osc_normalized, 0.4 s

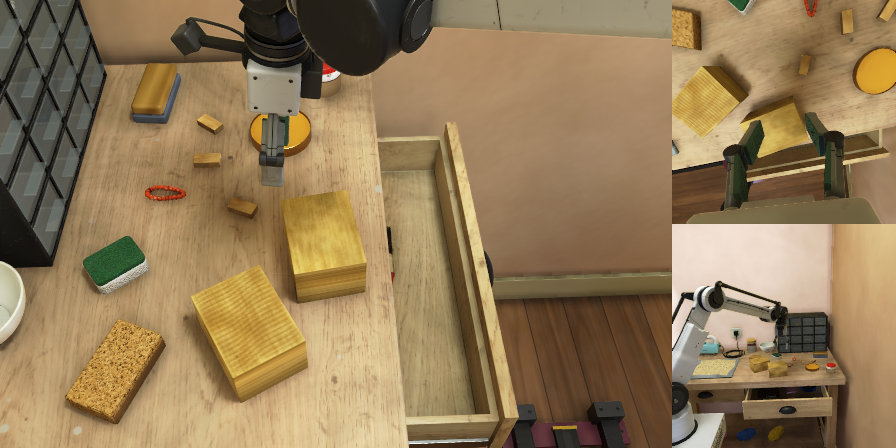R 633 -473 1049, 9 0 -100, -6 -100 0, 55. Camera 566 56 1598, 0 -61 -79, -100 2 -1

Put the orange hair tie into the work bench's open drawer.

[0.458, -0.246, -0.268, -0.008, -0.051, -0.032, 0.14]
